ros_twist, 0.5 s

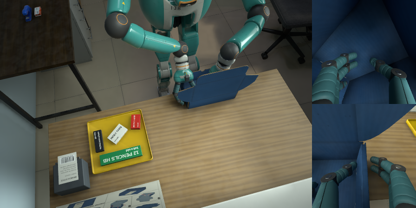R 530 -94 814, 72 -5 -70, 0 -100 7, 30, tips 0 -25 145, 12 23 147, -12 23 146. L 500 42 802, 12 -20 -97, 67 74 -7, 28, tips 0 22 145, 12 -24 147, -12 -23 147. Base. Camera 1038 -294 1774, -48 5 -88, 22 97 -6

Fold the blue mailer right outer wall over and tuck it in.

right_twist: {linear: {x: 0.000, y: 0.000, z: 0.000}, angular: {x: 0.00, y: 0.00, z: 0.00}}
right_gripper: {position: 0.022}
right_thumb: {thumb_x: 0.000, thumb_y: 0.000, thumb_z: 0.000}
right_index: {index_x: 0.000, index_y: -0.014, index_z: 0.000}
right_middle: {middle_x: 0.000, middle_y: -0.010, middle_z: 0.000}
left_twist: {linear: {x: 0.000, y: 0.000, z: 0.000}, angular: {x: 0.00, y: 0.00, z: 0.00}}
left_gripper: {position: 0.047}
left_thumb: {thumb_x: 0.000, thumb_y: 0.000, thumb_z: 0.000}
left_index: {index_x: 0.000, index_y: 0.002, index_z: -0.001}
left_middle: {middle_x: 0.000, middle_y: 0.000, middle_z: 0.000}
cmd_vel: {linear: {x: 0.000, y: 0.000}, angular: {z: 0.000}}
